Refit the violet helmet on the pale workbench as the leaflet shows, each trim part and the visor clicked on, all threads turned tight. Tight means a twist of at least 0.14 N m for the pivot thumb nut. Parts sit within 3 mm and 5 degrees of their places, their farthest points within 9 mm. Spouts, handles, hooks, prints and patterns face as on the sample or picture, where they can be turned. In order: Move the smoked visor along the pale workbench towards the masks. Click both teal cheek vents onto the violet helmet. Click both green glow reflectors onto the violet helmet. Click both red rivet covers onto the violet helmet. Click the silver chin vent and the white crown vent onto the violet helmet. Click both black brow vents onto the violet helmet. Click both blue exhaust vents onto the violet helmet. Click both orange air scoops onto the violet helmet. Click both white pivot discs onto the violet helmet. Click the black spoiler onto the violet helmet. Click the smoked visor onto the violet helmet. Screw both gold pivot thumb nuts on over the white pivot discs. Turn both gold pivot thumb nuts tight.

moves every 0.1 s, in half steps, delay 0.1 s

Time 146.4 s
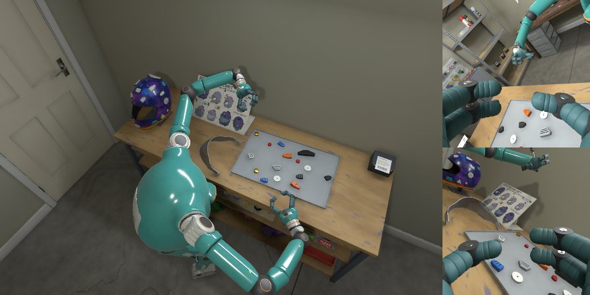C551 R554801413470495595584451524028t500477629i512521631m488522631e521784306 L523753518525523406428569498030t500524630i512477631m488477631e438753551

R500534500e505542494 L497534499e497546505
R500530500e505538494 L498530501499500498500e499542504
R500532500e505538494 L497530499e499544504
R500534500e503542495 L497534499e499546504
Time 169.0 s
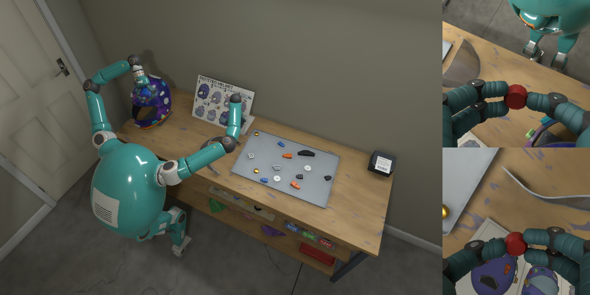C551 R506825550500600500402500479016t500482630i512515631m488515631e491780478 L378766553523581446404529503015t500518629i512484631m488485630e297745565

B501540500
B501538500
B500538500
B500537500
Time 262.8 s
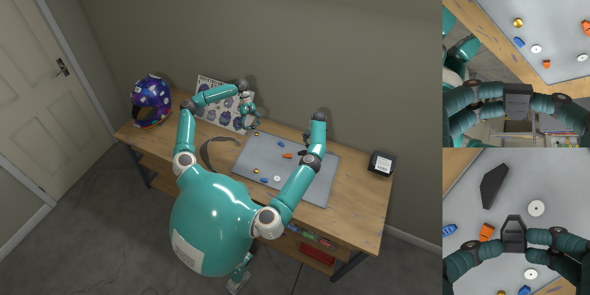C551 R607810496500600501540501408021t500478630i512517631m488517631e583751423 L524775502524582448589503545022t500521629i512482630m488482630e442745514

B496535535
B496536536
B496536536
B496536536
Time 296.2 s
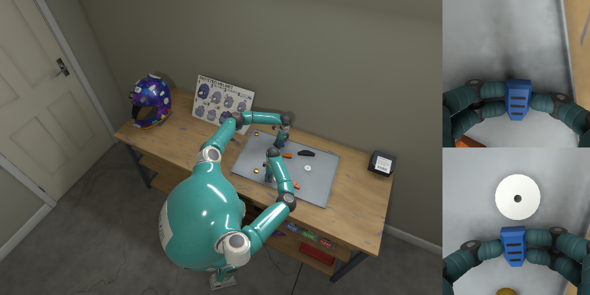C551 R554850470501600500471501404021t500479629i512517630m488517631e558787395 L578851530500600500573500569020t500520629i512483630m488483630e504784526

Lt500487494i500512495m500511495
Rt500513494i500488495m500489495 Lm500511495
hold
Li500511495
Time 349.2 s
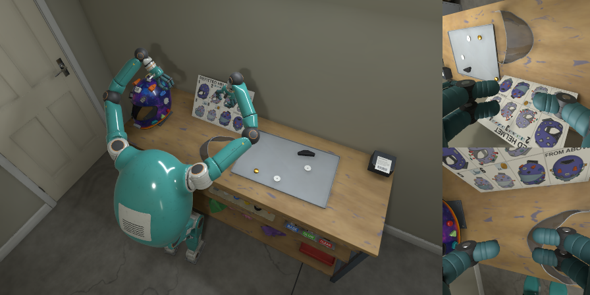C551 R488772552469591528578541452032t500475629i512524631m488524631e522761476 L411751559552581472434559547032t500526629i512476631m488476630e330749545

B500498499
B500495499
B499490498
B499486497
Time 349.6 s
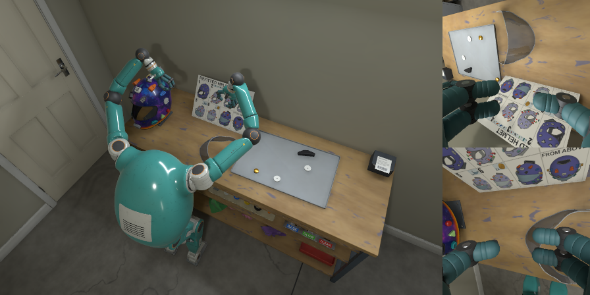C551 R490772551470591528578541452032t500475629i512524631m488524631e523761475 L413751559552581472434559547032t500526629i512476631m488476630e332749544

B499482496
B499478495
B498475494
B498472493
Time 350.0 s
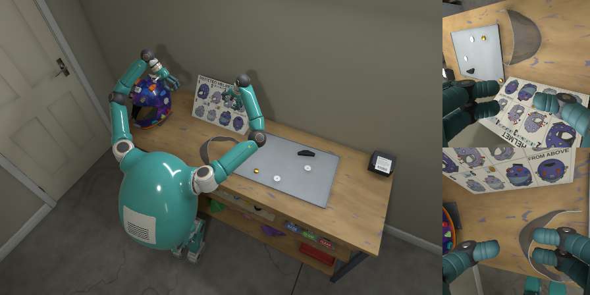C551 R498772546470591528577541451032t500475629i512524631m488524631e531761470 L421751555552581472435559548032t500526629i512476631m488476630e340749541

B497470492
B497468492
B497466491
B498464491
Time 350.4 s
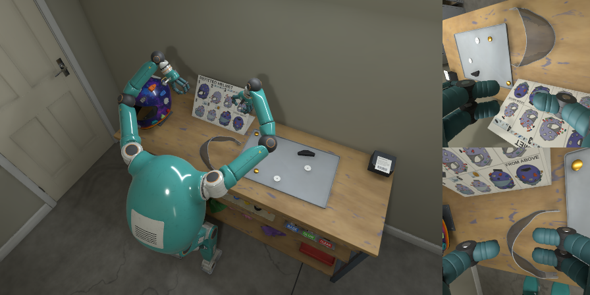C551 R511772539471591529576541450032t500475629i512524631m488524631e543761461 L434751549551581471436559549032t500526629i512476631m488476630e355749537

B498463491
B497462491
B497462490
B497462490
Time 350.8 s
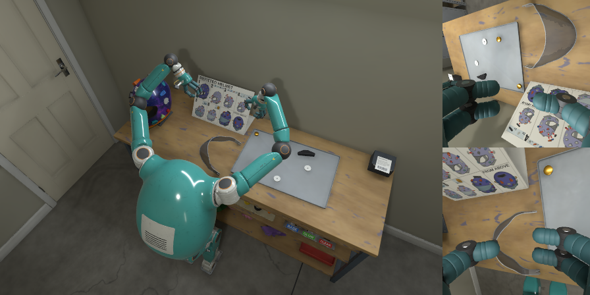C551 R531772528471591530575541447032t500475629i512524631m488524631e559761450 L454751540550581469437559551032t500526629i512476631m488476630e372749531

B497463491
B497464492
B497466492
B497468492
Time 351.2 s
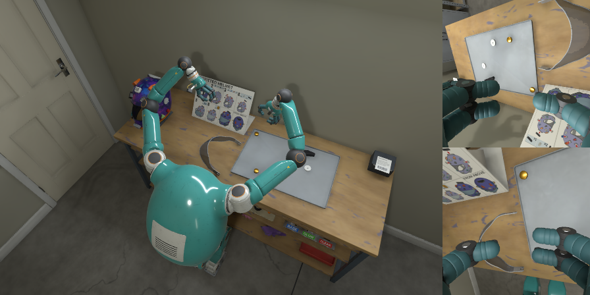C551 R548772516472591531573541445032t500475629i512524631m488524631e574761438 L472751531549581468439559553032t500526629i512476631m488476630e390749524

B498470492
B498473493
B498476494
B499479495
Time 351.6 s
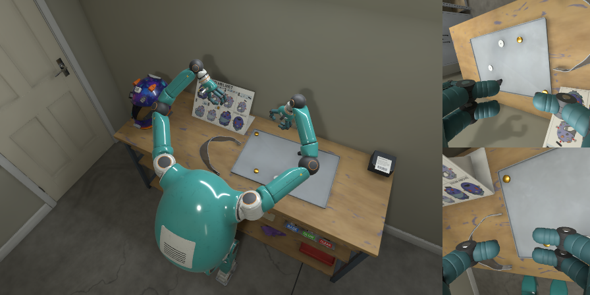C551 R562772507473591531572541444032t500475629i512524631m488524631e586761428 L487751523549581466440559554032t500526629i512476631m488476630e404749518

B499482496
B499486496
B499490497
B500494499
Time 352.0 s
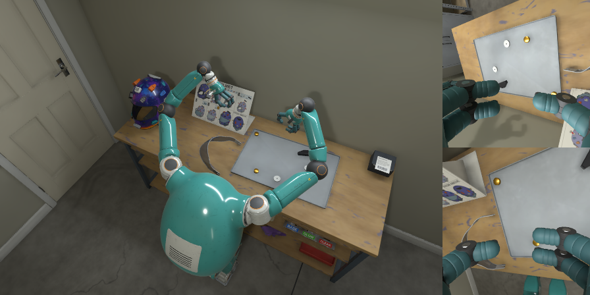C551 R571772501473591532571541443032t500475629i512524631m488524631e593761422 L495751519548581466441559555032t500526629i512476631m488476630e413749515

hold
hold
hold
hold
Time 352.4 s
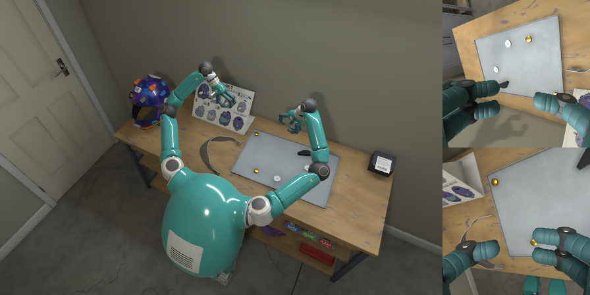C551 R572772500473591532571541442032t500475629i512524631m488524631e595761421 L497751518548581466441559555032t500526629i512476631m488476630e414749514

hold
hold
hold
R508512498499500498500t500499501i500501500m500502500 L513514489503500503500t500502500i500498500m500498501
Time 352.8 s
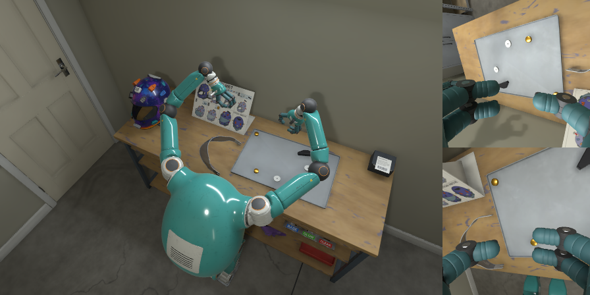C551 R572772500474591532571541442032t500475629i512524631m488524631e595761421 L496751518548581466441559555032t500526629i512476631m488476630e414749514

R517526493497498497500t500493501i500507500m500507500 L529532478506502506500t500506500i500494500m500493501
R528540489494496494500 L547552464507502508500
R535550485493496492500t500495500i500505499 L560564456510502512500m500495500
R539558484493494492500 L566572450511502513500
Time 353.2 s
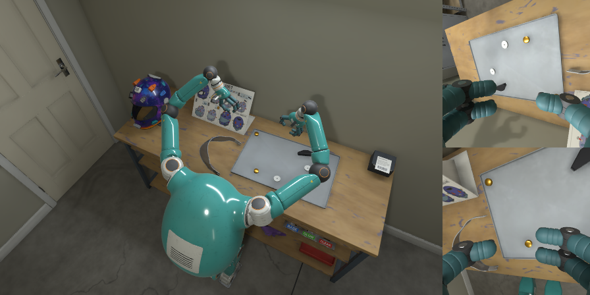C551 R574775499475592530572538443039t500471630i512527631m488527631e596763419 L501755515545583468439555557039t500529629i512472631m488473631e417751515

R541560483491494490500 L569576447512502513500
R543560482491496490500 L572578448512504513500
R543560482491496490500 L570578449511504513500
R541562483493494490500 L569578447511502513500
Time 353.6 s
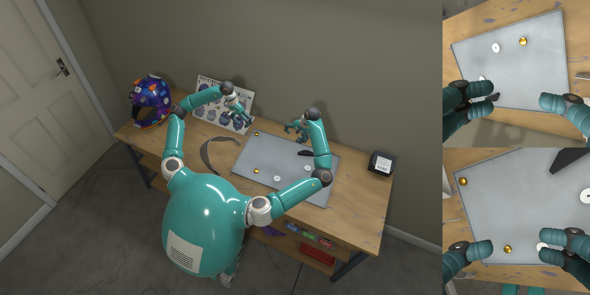C551 R584790495481596522577529443046t500468630i512531630m488531631e599768415 L517774502535590475435542564045t500532629i512470631m488469631e429753516

R541562483493494492500 L569578447512502513500
R541560483491494492500 L570578449512502513500
R541560483491496490500 L570578449511504513500
R541562483491496490500 L568580449511504513500
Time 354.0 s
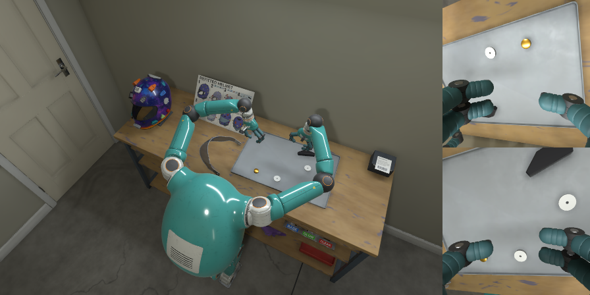C551 R592802491486598517581521445046t500468630i512531630m488531631e600773412 L530789492525595482433531568045t500532629i512470631m488469631e447756513

R541562483491494492500 L568582449511502513500
R541562483491494492500 L567582447511502513500
R539562484491496492500 L568582449511504513500
R539562484493496492500 L566584450510504512500
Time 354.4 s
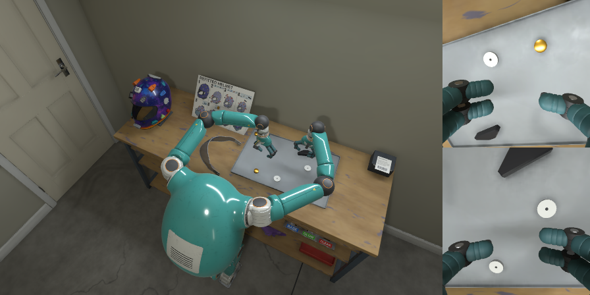C551 R603817487492599508585511448046t500468630i512531630m488531631e601777410 L547810479513599490432516571045t500532629i512470631m488469631e467761505

R537562484493494492500 L562584451510502512500
R533558485493496492500 L556580457509502510500
R524554490494496494500 L549572463509502508500
R515544493 L534560475506502506500
